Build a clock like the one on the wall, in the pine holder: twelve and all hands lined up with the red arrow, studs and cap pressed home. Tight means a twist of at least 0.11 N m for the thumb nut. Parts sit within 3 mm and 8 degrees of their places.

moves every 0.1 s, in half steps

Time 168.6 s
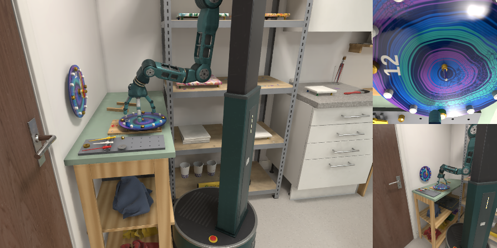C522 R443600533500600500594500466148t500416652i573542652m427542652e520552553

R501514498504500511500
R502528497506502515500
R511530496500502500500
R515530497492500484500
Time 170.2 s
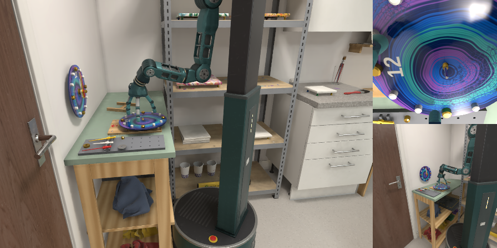C522 R443599533499600500592501460142t500431658i573542653m427542653e520552553

R504492505500544497500t500486496
R504500505500546497500t500486496
R502508507498544499500t500492497
R504512505500542500500
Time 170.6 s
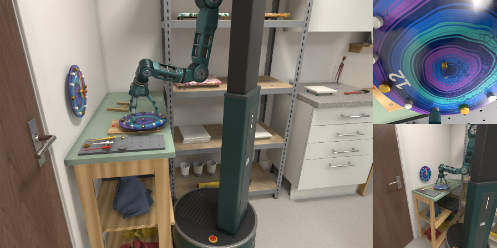C522 R444599535499600500570500429148t500417653i573542653m427542653e516551551

R503508502501526498500
R502502501
R502500501500500500500
hold
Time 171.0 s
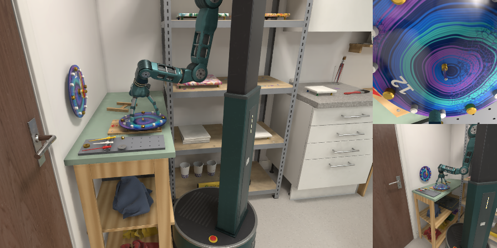C522 R445600535500600500564500424148t500416653i573542653m427542653e515551550

R500504500502500501500
R500516500508498506500
R501526498513498510500
R506530495500500500500
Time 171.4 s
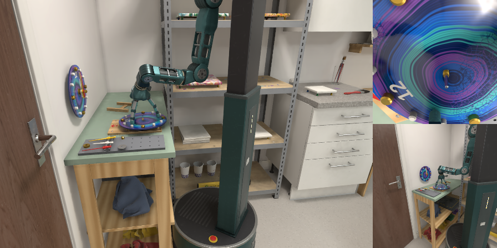C522 R445603535495600506565507424148t500415652i573542653m427542653e517551550

R512530491486500489500
R513536493481500483500i500500499
R512542494482500481500t500507503
R510542497483500482500t500512506
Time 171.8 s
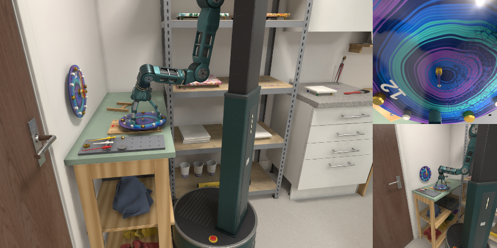C522 R446604533498600500565501424148t500403647i574542652m427542653e516551550

Rt500517507
Rt500520509
R506538502487498485500t500523509i499499501
R501524506494498491500t500525510
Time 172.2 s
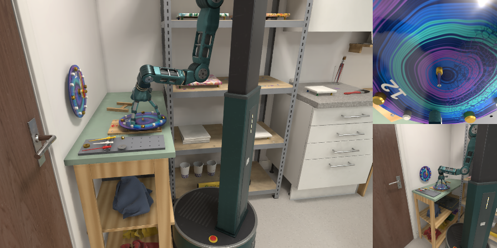C522 R446604533497600502564504424148t500406648i575543651m426542653e516551550

R494504511502498497500t500526510i497498502
R492484511496498495500t500525509m501499500
R495468506487498490500t500520506i497498502m502499500
R504464498489500492500i500500501
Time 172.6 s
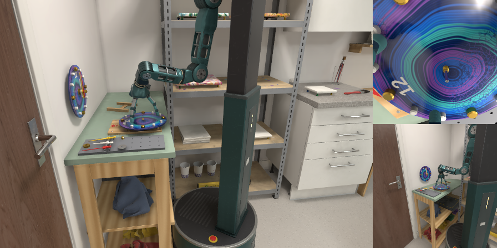C522 R445599535498600502565502424140t500432658i572542653m427542652e516551550

R512464491t500495498i501500500
R515466487t500485495
R513470487t500484495
R506484492
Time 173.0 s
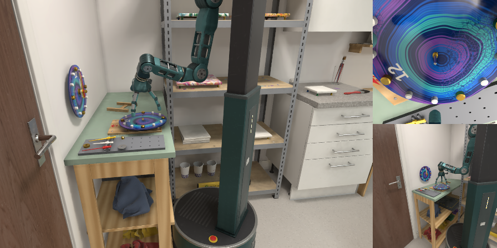C522 R447592532499600500565501424148t500418653i573542653m427542652e516551550

R501496498
hold
hold
hold
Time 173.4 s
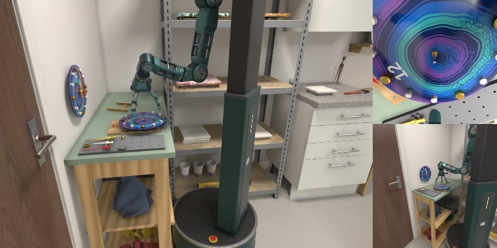C522 R448592532500600500565500424148t500416652i573542653m427542652e515551550

hold
R498500499
hold
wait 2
Ri499500500m504498501
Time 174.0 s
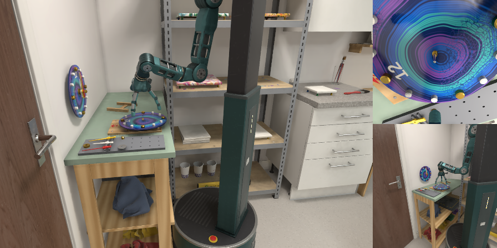C522 R447592532500600500565500424148t500416652i573542653m427542652e515551549

Rt500513504i491495503m509495503
Rm509495503
Rt500513504i491495503m509495503
Rt500513503i491495502m509495502
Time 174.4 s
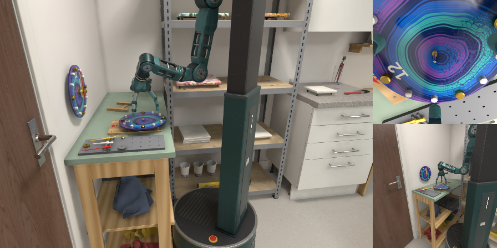C522 R447592532500600500565500424128t500430657i564537656m437536656e515551549

Rt500513503i491495502m509495502
Rt500513502i491495502m509495502
Rt500513501i491495501m509495501
Rt500513501i491495501m509495501
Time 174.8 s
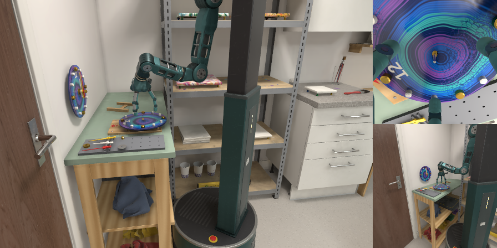C522 R447592532500600500565500424100t500446659i553531658m448530657e515551549

Rt500513500i491495501m509495501
Rt500513499i491495500m509495500
Rt500511499i491495500m509495500
Rt500494498i513507497m488507497
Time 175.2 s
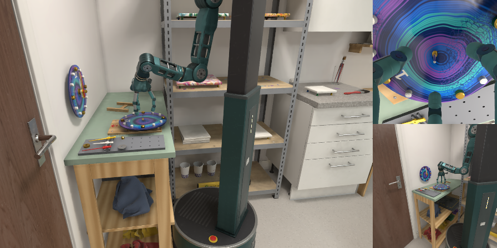C522 R447592532500600500565500424075t500461659i543525658m458524658e515551549

R500494500t500481494i517510495m483510495
R500488500t500486494i512507494m489506495
Rt500500495i503502496m499501496
Rt500508498i495497498m506497498
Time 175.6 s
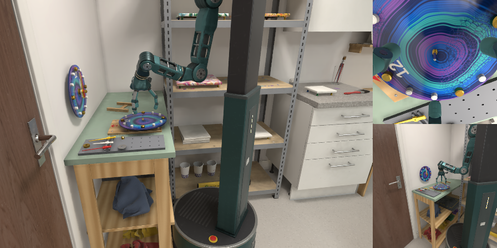C522 R447591532500600500565500424102t500449653i556532653m446531653e515551549

R500500500t500511496i491495500m509495500
Rt500511491i490494500m510494500
Rt500510489i490494500m511494500
Rt500509489i490494500m510494498 B497500499
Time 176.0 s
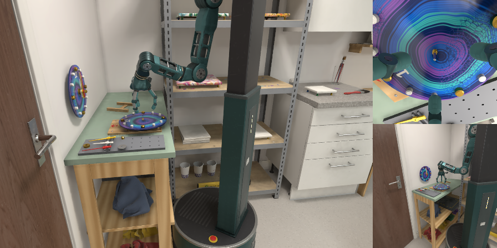C522 R447591532500600500565500424079t500462645i546527653m456525653e515551549

Rt500504494i490494496m510494492 B491500497
Ri490494492m510494488 B484500494
R504498498t500499500i490494487m510494486 B477500490
Rt500499501i491495487m504498493 B470500487
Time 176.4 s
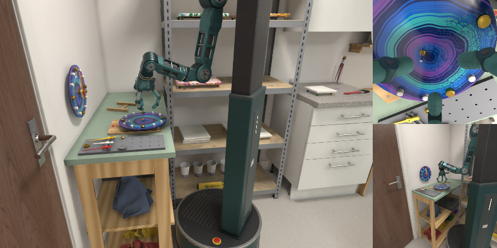C522 R454591530500600500564500423053t500465639i531518643m471517639e520551547

Ri496498493m503498495 B464501485
Rt500500504i500500501m500500499 B458501483
Rt500501504i497498501m505497497 B452501482
Rt500500501i499499498m500500499 B447501480
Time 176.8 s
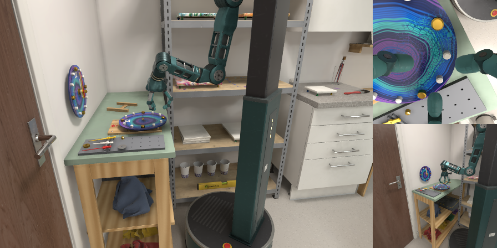C522 R470591526500600500559500419049t500465643i528516640m474515636e536551538

Rt500503495i500500499 B442501477
R503498500t500504496i497498498m503498499 B438501476
Rt500500498i501500499m499500501 B435502475
Rt500500499i500500499m501499500 B433502473
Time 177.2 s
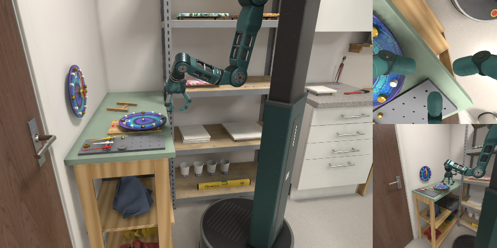C522 R489590518500600500554500416045t500468639i526515638m475515636e558551525

Ri501501499m498501501 B431502474
Rt500501498 B429502474
B428502473
B429502473
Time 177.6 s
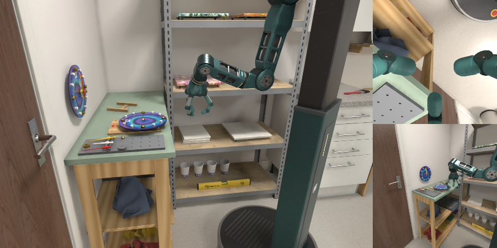C522 R516590505500600500545500411047t500468637i527516637m473516636e583551507

B431502473
B432502474
B434502475
B437502476
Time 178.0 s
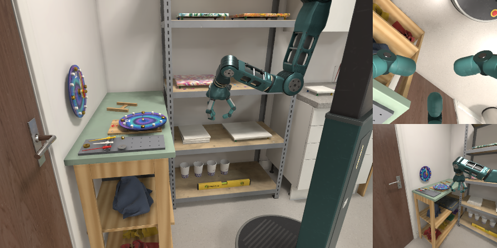C522 R536590493500600500539500408047t500468637i527516637m473516637e605551488

B441501478
B446501480
B451501481
B456501482
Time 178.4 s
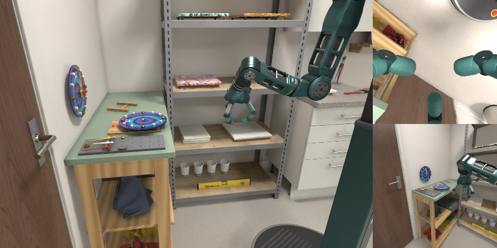C522 R555590479500600500532501405047t500468637i527516637m473516637e622551472

R496502502 B461501486
B468501488
B475501491
B482500494
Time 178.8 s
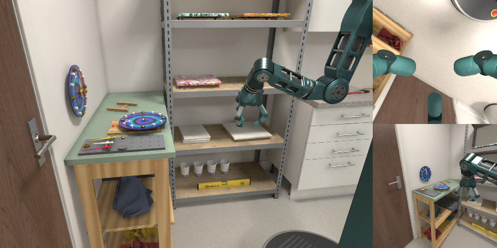C522 R564590472500600501529501404047t500468637i527516637m473516637e632551461

B488500497
hold
B502500502
B508500510
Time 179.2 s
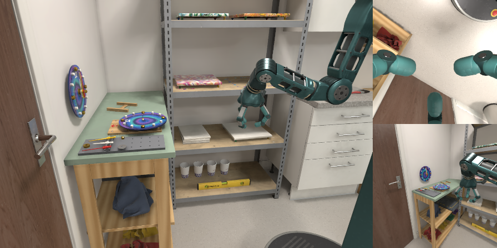C522 R565590470500600501529501404047t500468637i527516637m473516637e633551459

B513501520
B517501529
R498500499 B522501536
B526501543
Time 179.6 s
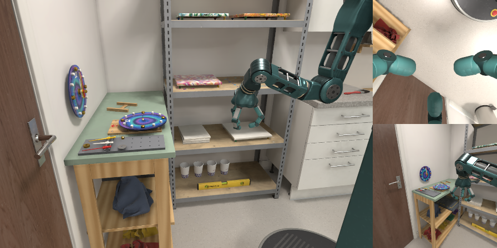C522 R557590467500600500539501408047t500468637i527516637m473516637e627551462

B530502551
B534502558
B538502564
R497502500 B540503569
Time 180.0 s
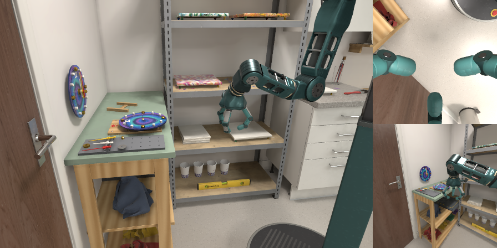C522 R544590459500600500555500417047t500468637i527516637m473516637e615551467

B542503574
B543503575
B545503578
B545504581
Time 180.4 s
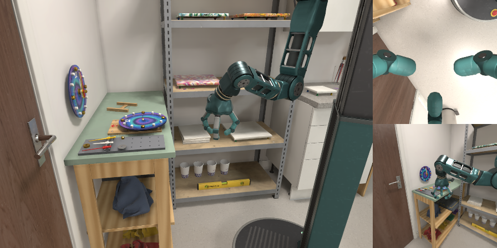C522 R530590445500600500574500432047t500468637i527516637m473516637e597551470

B545504581
B545504578
B544504575
B542503573
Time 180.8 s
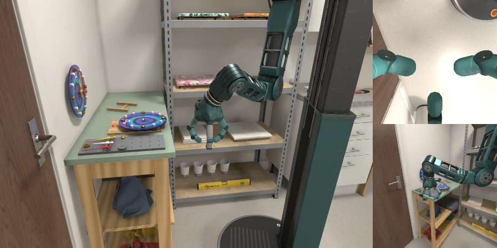C522 R521591430500600500587500450047t500468637i527516637m473516637e579551468

R501500498 B539503568
B537503565
B534503559
B530502551
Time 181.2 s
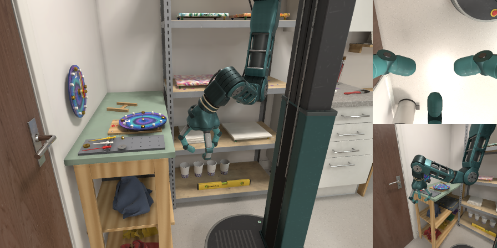C522 R516591413500600500596500471047t500468637i527516637m473516637e565551464

B526502543
B521502536
R502498501 B517501528
B512501520
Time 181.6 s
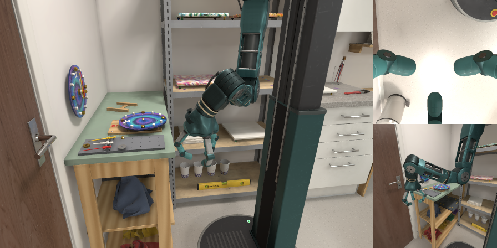C522 R514591404500600500598500481047t500468637i527516637m473516637e557551460

B507501512
R500500503 B503501506
hold
B500501504
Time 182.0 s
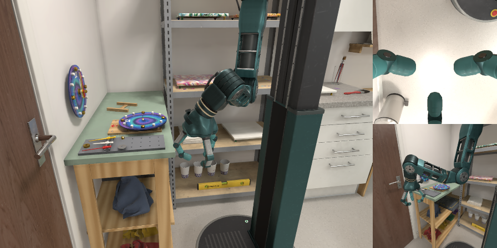C522 R513591403500600500598500482047t500468637i527516637m473516637e555551459

B502501506
B503501508
B504501508
B505501508
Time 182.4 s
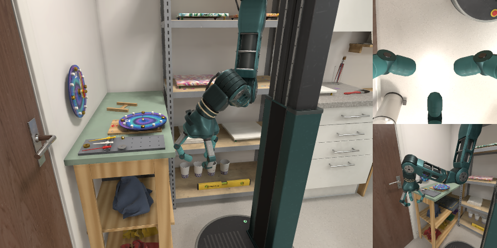C522 R514591401500600500599500485047t500468637i527516637m473516637e554551458

B506501509
B506501509
B506501510
B507501512
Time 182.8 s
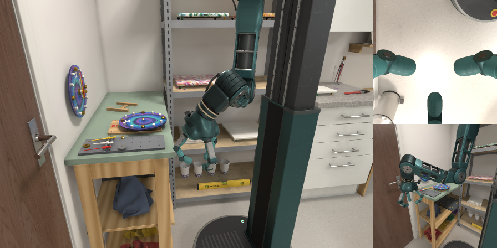C522 R514591399500600500599500488047t500468637i527516637m473516637e552551457

B508501513
B508501513
B509501513
B509501515
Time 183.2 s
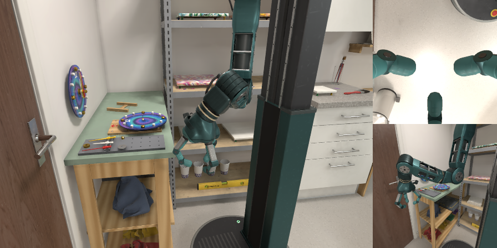C522 R514591395500600500600500493047t500468637i527516637m473516637e549551455

B509501515
B509501516
B510501517
B510501517
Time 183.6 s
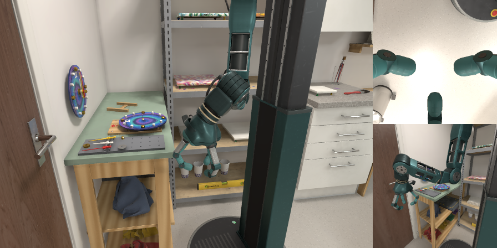C522 R514591391500600500600500498047t500468637i527516637m473516637e546551453

B510501516
B510501515
B509501515
B509501515
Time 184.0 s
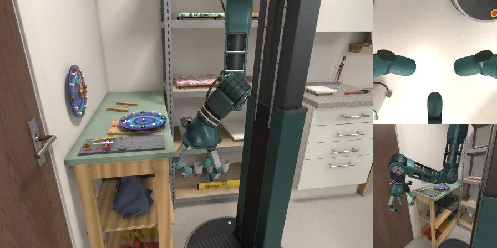C522 R514591386500600500600500503047t500468637i527516637m473516637e543551450

B509501516
B509501515
B508501513
B507501512
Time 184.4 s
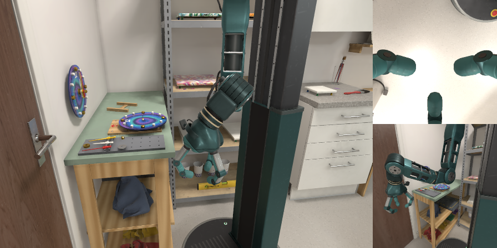C522 R514591383500600500600500508047t500468637i527516637m473516637e541551448

B507501512
B506501512
B506501510
B505501509
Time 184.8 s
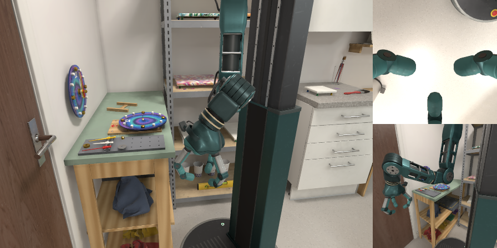C522 R515591380500600500599500511047t500468637i527516637m473516637e539551446

B504501508
B503501507
B503501506
B502501505
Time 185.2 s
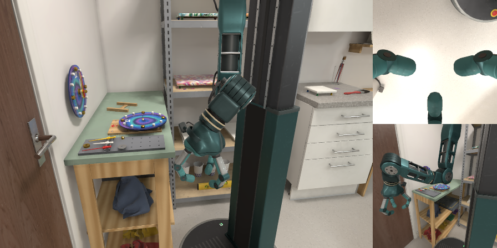C522 R515591379500600500599500513047t500468637i527516637m473516637e538551445

hold
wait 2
B500500500
hold
hold
